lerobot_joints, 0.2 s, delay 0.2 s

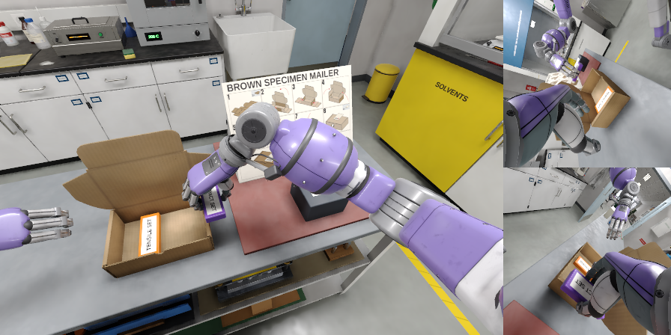R joints 64 30 -46 103 71 -78 -45, 462 -28 137, 16 1 -99, -6 100 0, 40, tips 15 21 124, 21 76 125, 4 75 125, -12 75 121. L joints 88 82 -86 103 129 -41 -107, 463 300 155, 49 -8 -87, 4 100 -7, 58, tips 15 -10 124, 21 -83 125, 4 -83 125, -13 -83 122. Torso joints 470. Base. Head -17 46. Camera 144 -24 560, 67 -21 -72, -30 -96 0
{"right_j1.pos": 64.1, "right_j2.pos": 29.7, "right_j3.pos": -45.7, "right_j4.pos": 103.3, "right_j5.pos": 71.1, "right_j6.pos": -77.8, "right_j7.pos": -44.7, "right_grip.pos": 42, "right_thumb_x.pos": 14.9, "right_thumb_y.pos": 20.6, "right_thumb_z.pos": 124.1, "right_index_x.pos": 21.2, "right_index_y.pos": 75.7, "right_index_z.pos": 125.3, "right_middle_x.pos": 3.7, "right_middle_y.pos": 75.4, "right_middle_z.pos": 125.1, "right_ring_x.pos": -12.2, "right_ring_y.pos": 75.1, "right_ring_z.pos": 121.5, "left_j1.pos": 88.2, "left_j2.pos": 81.7, "left_j3.pos": -85.7, "left_j4.pos": 103.0, "left_j5.pos": 129.4, "left_j6.pos": -40.5, "left_j7.pos": -107.1, "left_grip.pos": 60, "left_thumb_x.pos": 14.9, "left_thumb_y.pos": -10.5, "left_thumb_z.pos": 124.4, "left_index_x.pos": 21.1, "left_index_y.pos": -83.0, "left_index_z.pos": 125.3, "left_middle_x.pos": 3.6, "left_middle_y.pos": -83.4, "left_middle_z.pos": 125.4, "left_ring_x.pos": -12.7, "left_ring_y.pos": -82.9, "left_ring_z.pos": 121.5, "t1.pos": 470.5, "forward.pos": 0.0, "left.pos": 0.0, "turn_left.pos": 0.0, "pan.pos": -17.2, "tilt.pos": 45.8}

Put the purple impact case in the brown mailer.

{"right_j1.pos": 65.2, "right_j2.pos": 15.8, "right_j3.pos": -52.6, "right_j4.pos": 91.2, "right_j5.pos": 59.8, "right_j6.pos": -71.5, "right_j7.pos": -40.8, "right_grip.pos": 27, "right_thumb_x.pos": 15.3, "right_thumb_y.pos": 37.8, "right_thumb_z.pos": 120.4, "right_index_x.pos": 21.0, "right_index_y.pos": 66.0, "right_index_z.pos": 123.9, "right_middle_x.pos": 3.8, "right_middle_y.pos": 70.1, "right_middle_z.pos": 123.9, "right_ring_x.pos": -12.7, "right_ring_y.pos": 72.0, "right_ring_z.pos": 120.6, "left_j1.pos": 88.2, "left_j2.pos": 81.8, "left_j3.pos": -85.7, "left_j4.pos": 103.1, "left_j5.pos": 129.5, "left_j6.pos": -40.5, "left_j7.pos": -107.1, "left_grip.pos": 60, "left_thumb_x.pos": 15.0, "left_thumb_y.pos": -10.8, "left_thumb_z.pos": 124.5, "left_index_x.pos": 21.1, "left_index_y.pos": -82.7, "left_index_z.pos": 125.6, "left_middle_x.pos": 3.5, "left_middle_y.pos": -82.9, "left_middle_z.pos": 125.5, "left_ring_x.pos": -12.7, "left_ring_y.pos": -83.0, "left_ring_z.pos": 121.5, "t1.pos": 470.5, "forward.pos": 0.0, "left.pos": 0.0, "turn_left.pos": 0.0, "pan.pos": -17.2, "tilt.pos": 45.8}
